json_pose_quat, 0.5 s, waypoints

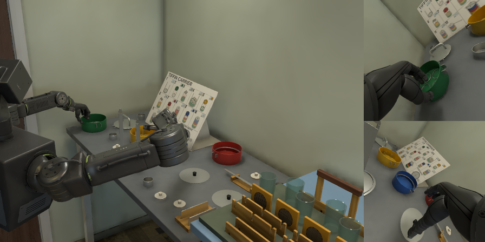R 621 -220 152, 20 4 -98, 96 20 21, 81, tips 13 -10 103, 18 89 104, 3 90 105, -11 90 102, -24 88 86. L 746 406 70, 24 -2 -97, -97 6 -24, 28, tips 13 -19 104, 18 -59 105, 3 -60 105, -10 -60 102, -23 -62 92. Base. Camera -535 -978 820, 78 49 -38, 54 -84 2
{"right": {"position": [0.621, -0.220, 0.152], "rotation": [0.066, 0.626, 0.773, 0.080], "gripper": 0.081, "thumb": [0.013, -0.010, 0.103], "index": [0.018, 0.089, 0.104], "middle": [0.003, 0.090, 0.105], "ring": [-0.011, 0.090, 0.102], "little": [-0.024, 0.088, 0.086]}, "left": {"position": [0.746, 0.406, 0.070], "rotation": [0.083, -0.680, 0.723, -0.089], "gripper": 0.028, "thumb": [0.013, -0.019, 0.104], "index": [0.018, -0.059, 0.105], "middle": [0.003, -0.060, 0.105], "ring": [-0.010, -0.060, 0.102], "little": [-0.023, -0.062, 0.092]}, "base": [0.000, 0.000, 0.000]}

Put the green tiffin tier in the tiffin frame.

{"left": {"position": [0.747, 0.406, 0.042], "rotation": [0.086, -0.680, 0.723, -0.091], "index": [0.018, -0.060, 0.105], "middle": [0.004, -0.060, 0.105]}}
